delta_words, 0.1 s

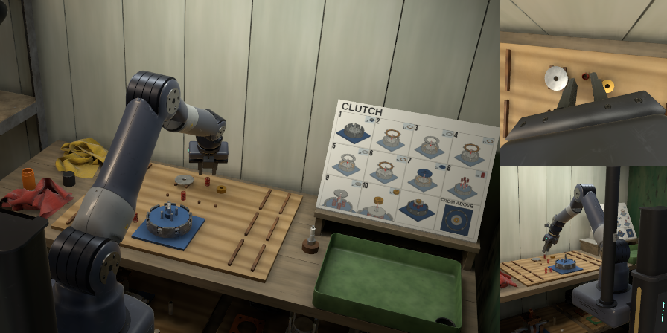R -72 867 1509, -4 89 45, 100 -1 9, 29. Base. Camera 938, 3 49 87, 100 -6 0

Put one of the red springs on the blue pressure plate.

R left 1 down 5 away 4 B500500500
